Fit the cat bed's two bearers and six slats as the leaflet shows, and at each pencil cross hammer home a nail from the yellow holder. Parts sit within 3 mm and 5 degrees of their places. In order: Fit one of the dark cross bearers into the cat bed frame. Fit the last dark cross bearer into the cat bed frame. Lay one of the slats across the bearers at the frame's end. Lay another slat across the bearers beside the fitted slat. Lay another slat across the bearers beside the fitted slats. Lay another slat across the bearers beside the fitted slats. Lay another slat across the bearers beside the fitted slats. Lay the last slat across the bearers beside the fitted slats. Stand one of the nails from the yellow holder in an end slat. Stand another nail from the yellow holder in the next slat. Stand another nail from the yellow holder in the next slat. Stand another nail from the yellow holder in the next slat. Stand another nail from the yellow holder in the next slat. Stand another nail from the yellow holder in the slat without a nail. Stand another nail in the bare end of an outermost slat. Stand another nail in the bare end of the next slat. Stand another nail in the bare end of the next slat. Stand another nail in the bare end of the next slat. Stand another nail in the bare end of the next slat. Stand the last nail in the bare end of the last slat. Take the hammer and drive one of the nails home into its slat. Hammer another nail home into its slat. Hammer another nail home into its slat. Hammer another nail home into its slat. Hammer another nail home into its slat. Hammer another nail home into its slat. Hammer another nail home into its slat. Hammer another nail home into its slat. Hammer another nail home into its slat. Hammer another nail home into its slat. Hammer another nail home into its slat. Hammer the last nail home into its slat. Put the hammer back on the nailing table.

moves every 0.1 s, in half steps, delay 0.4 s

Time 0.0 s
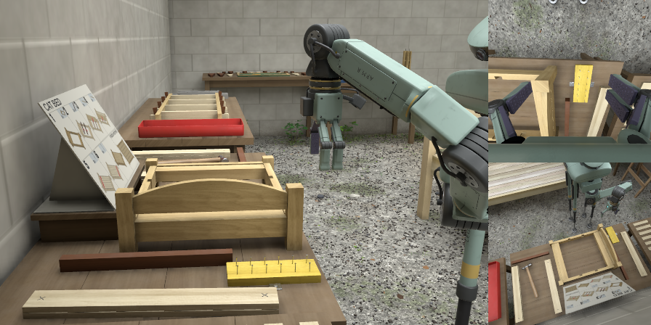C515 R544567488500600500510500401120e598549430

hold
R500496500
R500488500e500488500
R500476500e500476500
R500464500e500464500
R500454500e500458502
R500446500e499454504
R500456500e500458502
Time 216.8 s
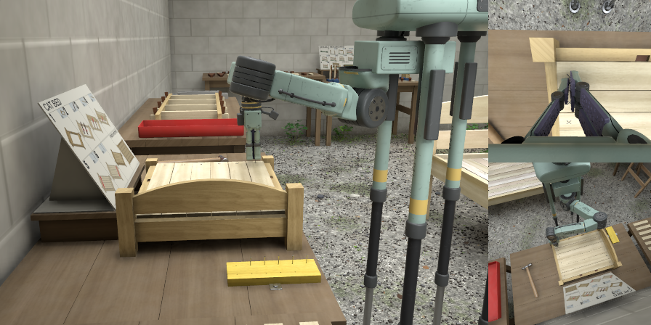C515 R510596617503600498508498400002e508527528

R501528492
hold
R499530492
hold
R499530492
hold
R501530492
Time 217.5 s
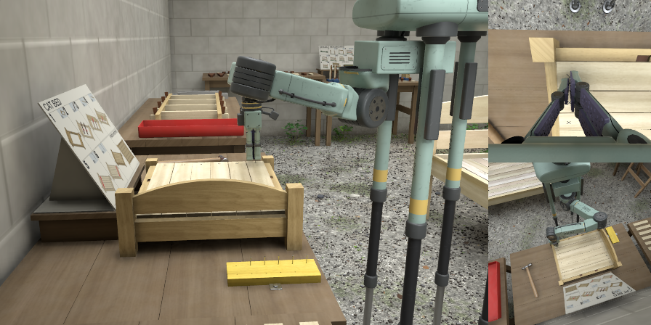C515 R510596617503600499508498400002e508527528

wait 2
R501526494
R501522496
R501516496498502502500
R501512496500502500500
R500508498500500500500
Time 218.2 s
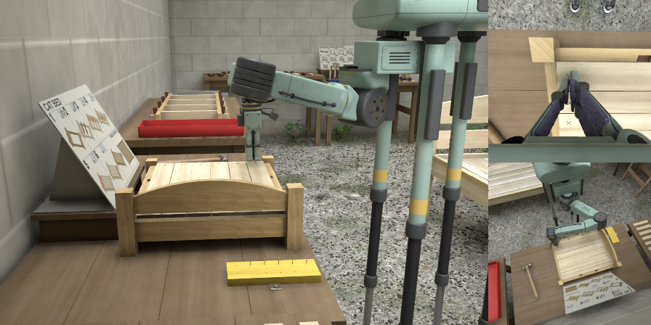C515 R510596617503600499508499400002e508527528

R500506498500500500510
hold
hold
R500506500
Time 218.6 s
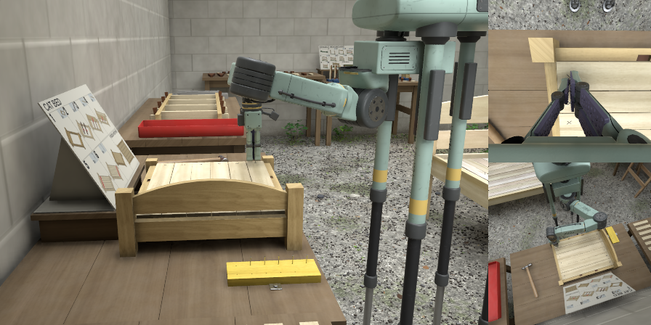C515 R510596617503600499507499400002e508528528

R500498500
R500484500
R498470498
R500460490
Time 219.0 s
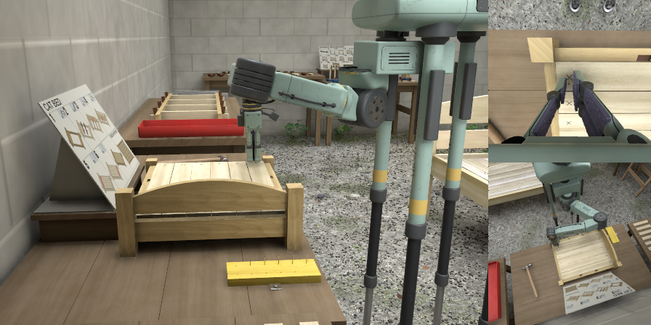C515 R510597617503600499507499400016e508528528

R498454475
R497454445e541484446
R495454418e561490423
R495456402e573498412
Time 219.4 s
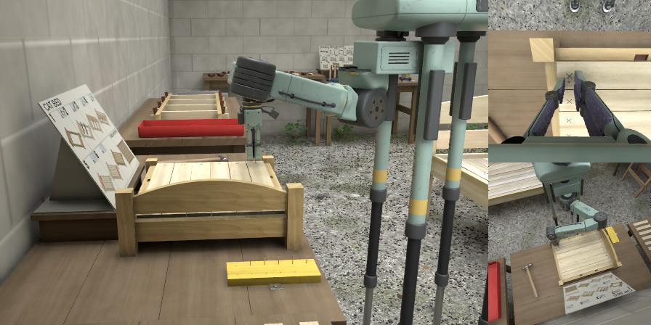C515 R510594617503600499507499400016e509527527

R496456398
R495458394
R495462392
R493470390
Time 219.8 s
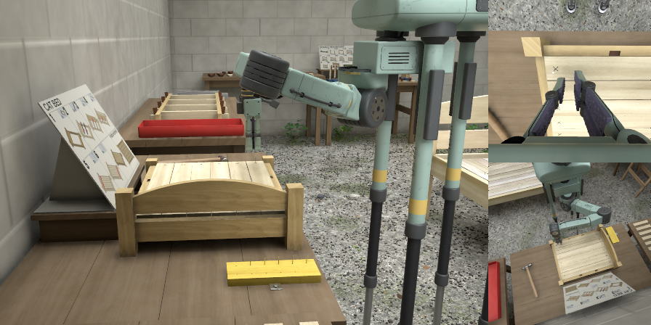C515 R510584607503600499507499400016e517524517

R495476390e603502439
R494482386e614490445
R494488388500500502500e616484458
R494494386e613490465
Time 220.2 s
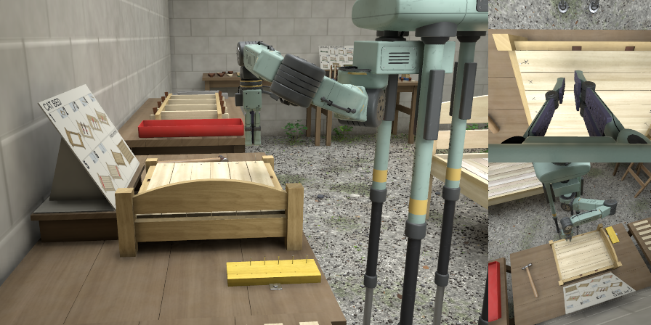C515 R509575585503600500507499400016e534527500

R494500386e599500475
R494500384e598490485
R494502386e585498489
R494500388e572506491
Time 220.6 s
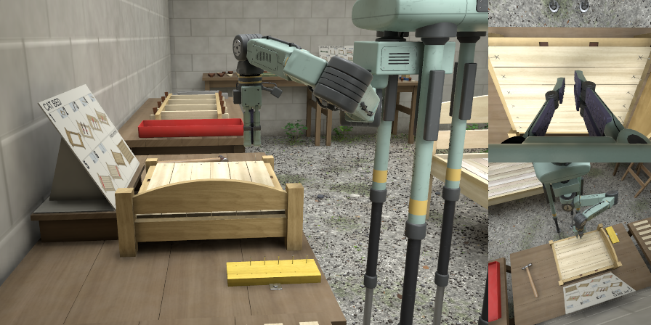C515 R508571562502600500507500400016e556527489

R494502388e567494499
R494500386498498502500e561492502
R494500386e547504499
R494500386e533516497
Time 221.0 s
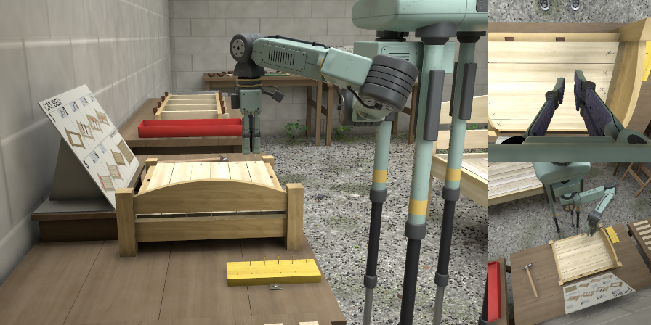C515 R507571539502600500507500400016e577526485

R494502386e530498503
R494502386500500502500e525480508
R493504390e515490504
R493524394e507514497
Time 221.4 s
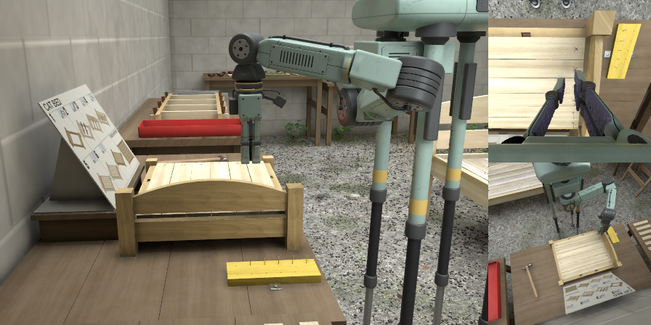C515 R506571515501600500508500400016e589527484

R492552408e502536490
R494582434e500542490
R496600461
R498606477
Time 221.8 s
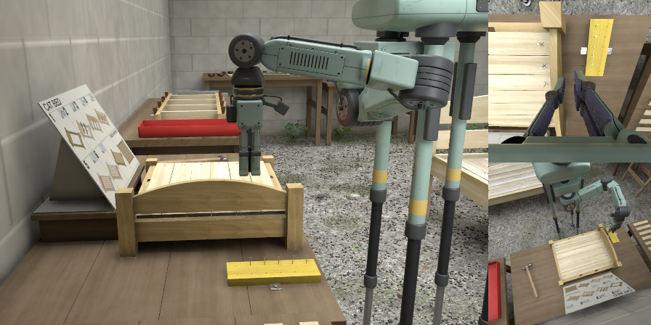C515 R506571492501600501508501400016e594526485

R497598483
R498576489e501534496
R497552493
R498522498
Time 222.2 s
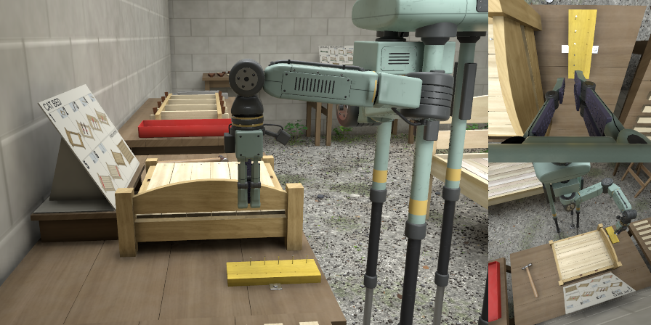C515 R505586477501600501508501400016e594534483

R500508500
hold
hold
R500510500
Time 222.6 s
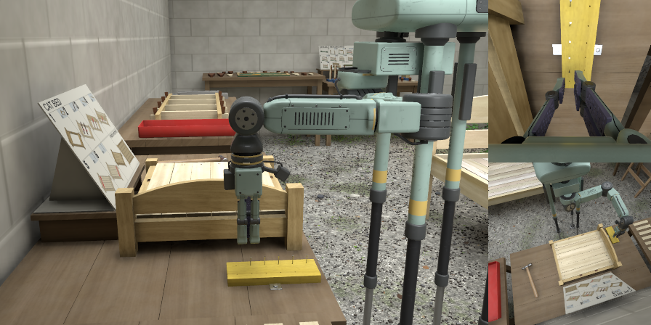C515 R505602474501600501508500400016e594542482

R500520502
R500534502
R500542502
R500542502
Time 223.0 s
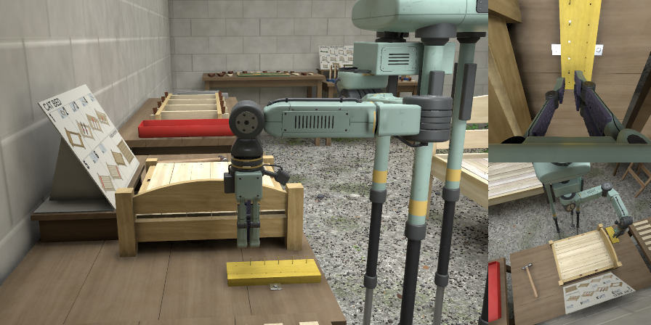C515 R505603474500600500508500400016e594543482

R500532502
R500524502e500506500
R500520500
R500512500
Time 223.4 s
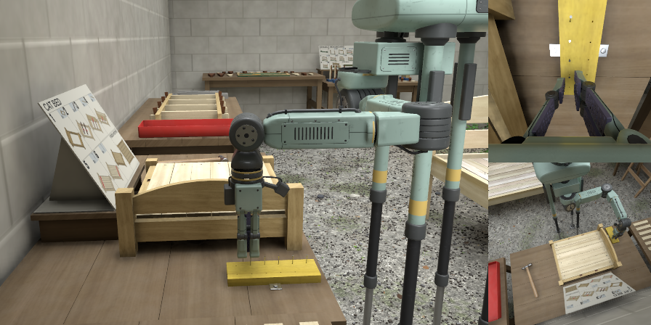C515 R505610475501600500508500400016e594547482

hold
hold
R500498500500500502484
hold
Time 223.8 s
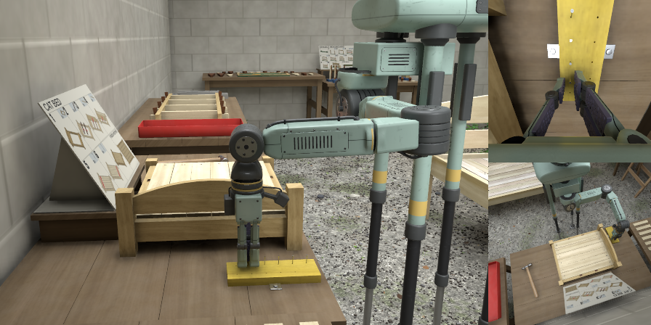C515 R505615475501600500508500400016e594549482

R500500500500500500500
hold
hold
hold
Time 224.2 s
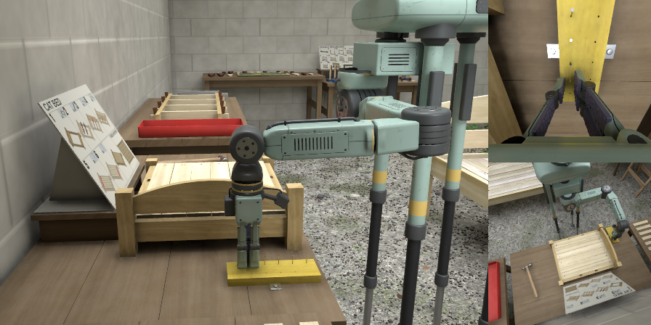C515 R505615475500600500508500400015e594549482

hold
hold
hold
hold
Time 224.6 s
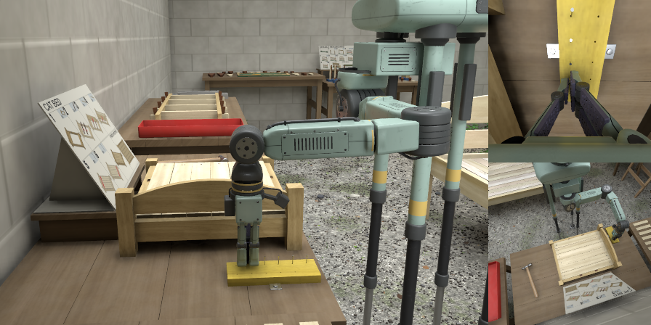C515 R505615475500600500508500400002e594549482

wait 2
R500488500
R500472500
R500456502
R499446504
R499426506e502460502
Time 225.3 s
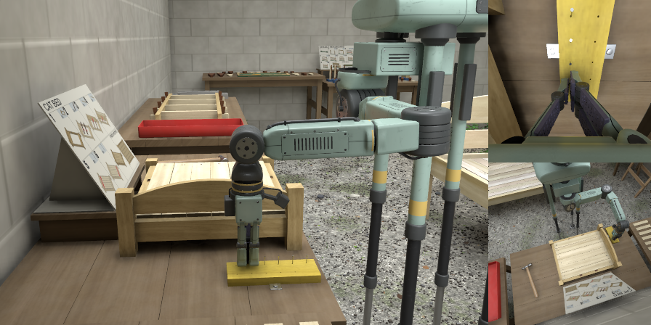C515 R505615475500600500508500400002e594549482

R500408510e499448504
R500396512e497444506
R500392514e495446507
R499394518e491446509
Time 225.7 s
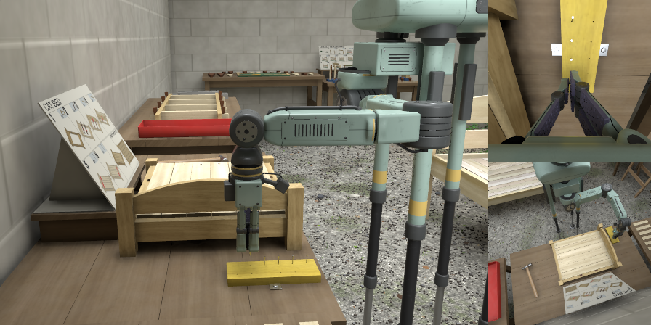C515 R504606476500600500508500400002e595546482

R498398528e490448511
R495416554e488454510
R494438578498500498500e484458510
R495468596499500496500e483468507
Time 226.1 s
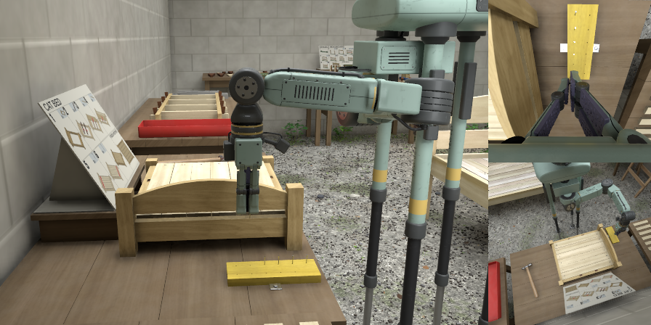C515 R504584478500600500508500400002e594535483

R495488607499500496500e477474506
R493500610499500496500e471480505
R492502612e463478506
R495506611500500498500e458478508
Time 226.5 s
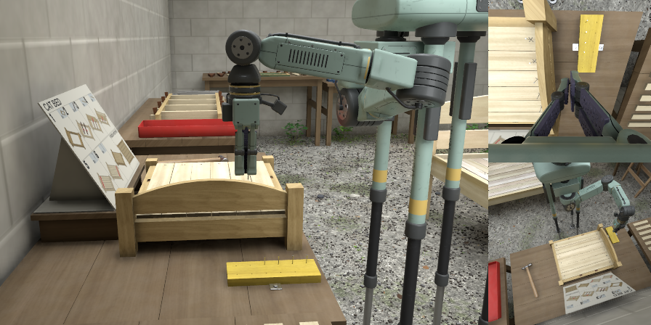C515 R503568490501600499508499400002e592525485

R495506611500500498500e454478509
R493508610500500498500e448480510
R493510610e441480513
R493514608e432502507
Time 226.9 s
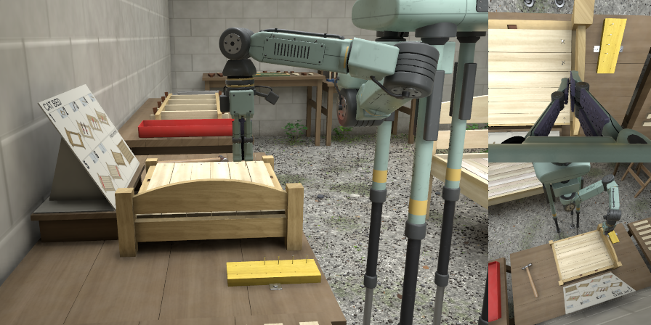C515 R502568513503600497508497400002e586520487

R494516612e420518506
R493516608e419510513
R493516606e412510520
R495518611e405516525
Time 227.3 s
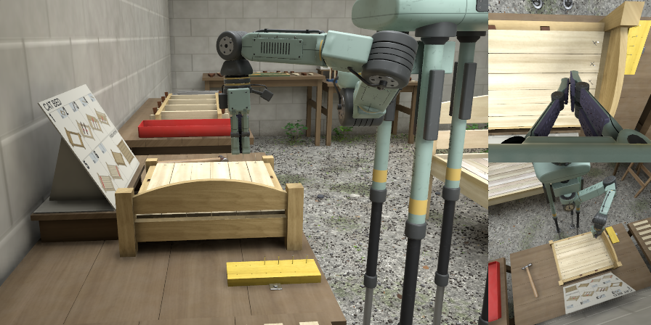C515 R501570535504600496508496400002e576515489

R495518611
R493516608
R493514610e401516549
R493516610e398522559
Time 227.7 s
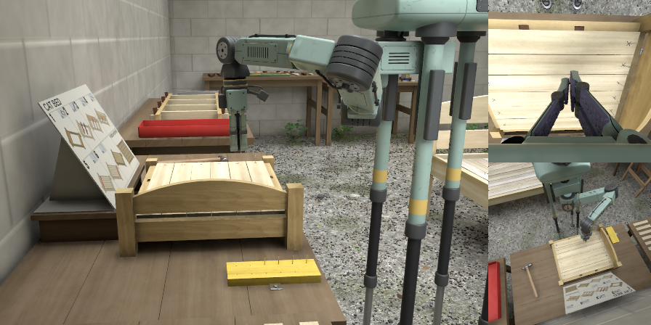C515 R499573558504600496508496400002e559517492

R493518608e408510566
R495516609e421490577
R495516609e418508580
R494514602e421528578
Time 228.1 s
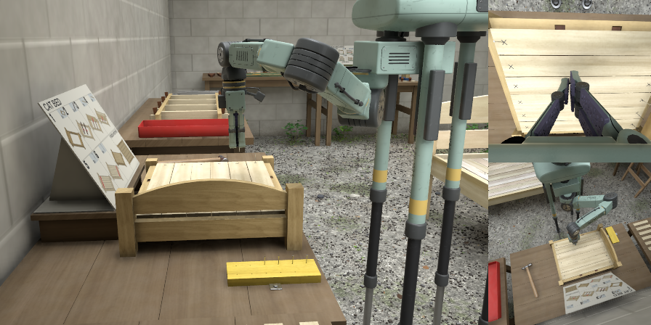C515 R498576581504600497508496400002e538518500

R493514594
R495510570
R498506548
R499504522
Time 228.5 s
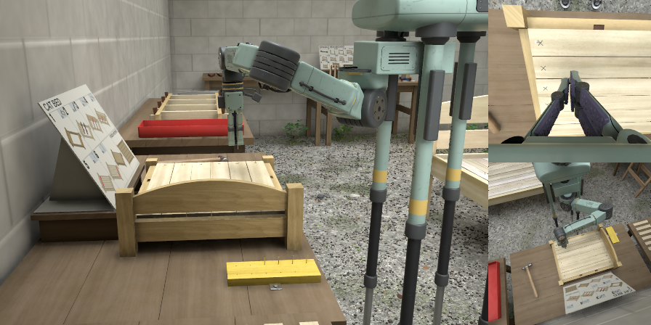C515 R496580603504600496508496400002e520519516

hold
R500500500
hold
R500502500
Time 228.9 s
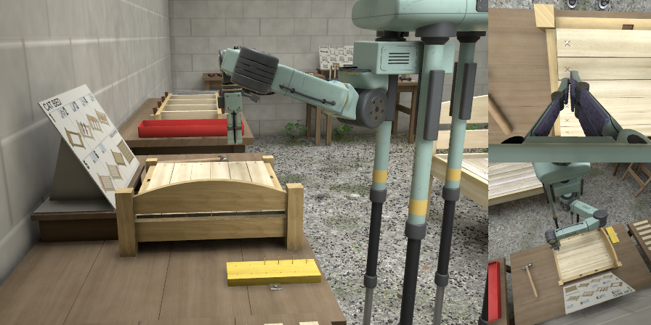C515 R496582616504600497508496400002e509522529

R500516500
R502532500
R504544501
R502548502
R502544500e496514501
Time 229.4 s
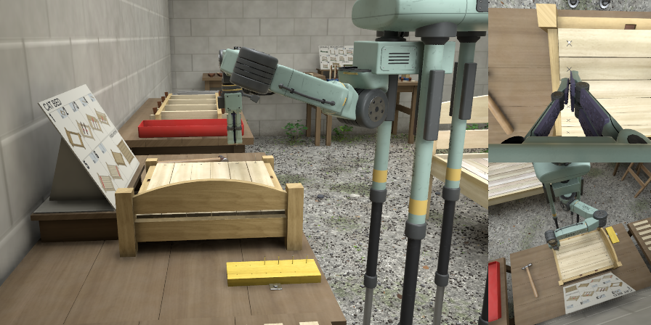C515 R495582616504600497508497400002e509522529

R500534500
R500524498
R500516500
R500512498
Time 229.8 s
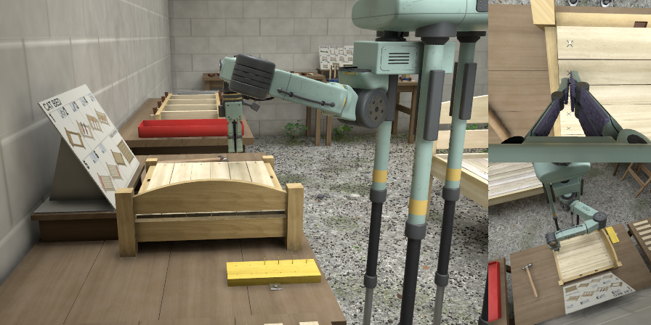C515 R496590617504600497508497400002e508526529

R501512496
R501514496
R501516496
R501516496
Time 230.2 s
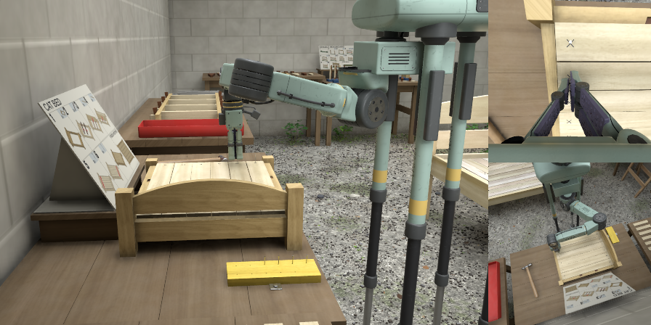C515 R496595617504600497508497400002e507528529

hold
hold
R501518496
R501520494
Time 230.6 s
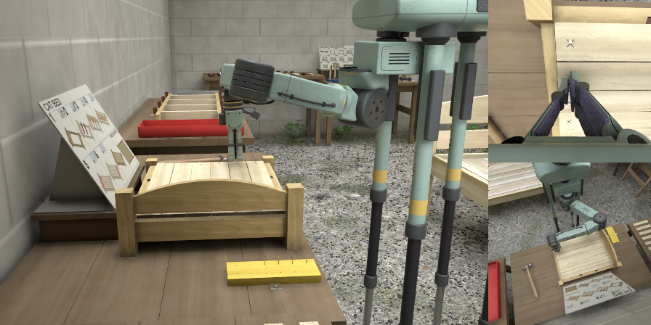C515 R496595616504600498508497400002e507528529

R501522494
R501524494
hold
hold
R499524494
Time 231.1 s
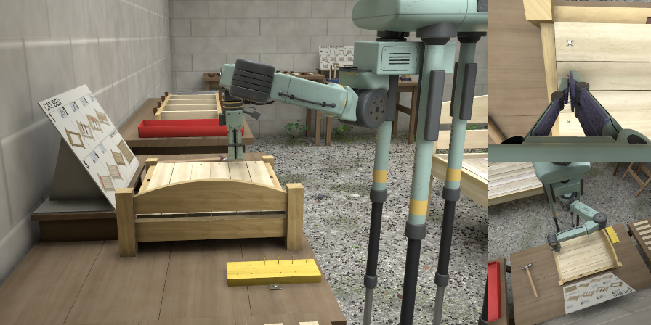C515 R496595616504600498508498400002e507529528

R499526494
R499528494
R501528494
R501528494
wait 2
